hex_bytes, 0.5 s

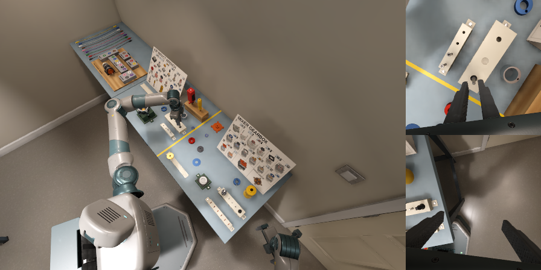R 284 1010 -19, 0 100 0, 34 0 -94, 128. L -176 1079 712, 0 100 0, 17 0 99, 22. Base. Camera 1173, -1 87 49, 100 1 0

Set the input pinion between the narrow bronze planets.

8008008008008008000007F280B9B2800800800D4F800800800
